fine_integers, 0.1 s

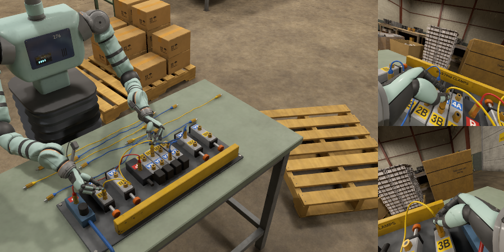R 638 -139 106, 47 73 -50, 84 -54 1, 0, tips 13 34 105, 15 43 105, 5 37 56. L 574 130 113, 56 -66 -51, -76 -64 0, 0, tips 13 -30 105, 14 -43 105, 6 -36 59. Base. Camera 1430 -464 1036, -58 52 -63, 66 75 2
63781,-13893,10627,-20754,-11516,-12130,0,1339,3421,10494,1463,4326,10545,513,3666,5610,57366,12953,11253,21918,-10195,12518,0,1328,-3029,10484,1402,-4254,10534,560,-3615,5871,0,0,0

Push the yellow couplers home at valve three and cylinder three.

63924,-13963,9330,-20924,-11497,-11867,9,1368,4532,10107,1563,3126,10145,514,3649,5655,57597,12888,10868,21974,-10195,12425,56,1333,-3960,10192,1510,-3461,10289,558,-3615,5859,4,1,0
